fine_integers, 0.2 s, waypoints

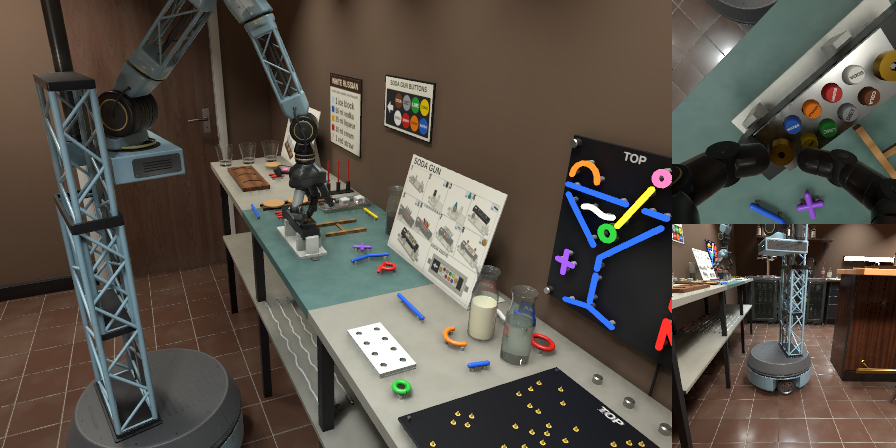R 450 -370 1009, 0 0 -100, 85 53 0, 22, tips 0 -24 158, 30 122 160, 0 21 160, -30 122 160. Base. Camera -292 -1567 1554, 54 76 -37, 81 -58 0
45027,-37019,100898,15208,27464,43,2208,0,-2405,15762,3034,12174,15965,0,2133,15984,-3034,12152,15984,0,0,0

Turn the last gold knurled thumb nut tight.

45026,-36956,100907,16009,26927,33,1244,0,-2099,15767,3034,12481,15659,0,1505,15986,-3034,12584,15559,1,-9,-5
